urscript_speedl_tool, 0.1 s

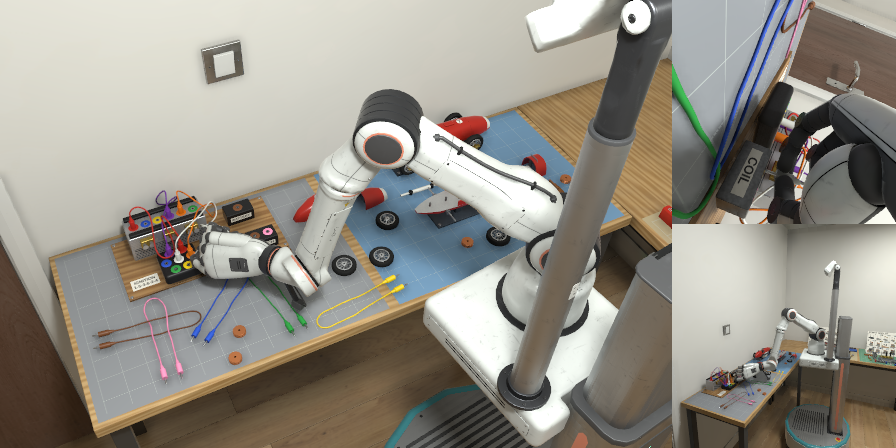R -276 1204 1099, -34 30 89, -94 -2 -35, 0, tips 25 61 154, 31 86 157, 9 64 89, -14 61 79, -31 59 72. Base. Camera 1269, -1 73 69, 100 1 0

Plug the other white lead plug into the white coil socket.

speedl(in_tool([0.012, 0.001, 0.006, 0.02, 0.06, -0.05]), a=5)
rq_move(254)
set_thumb([0.000, 0.000, 0.000])
set_index([0.000, 0.000, 0.000])
set_middle([0.000, 0.000, 0.000])
set_ring([0.000, 0.000, 0.000])
set_little([0.000, 0.000, 0.000])
set_base([0.000, 0.000, 0.00])
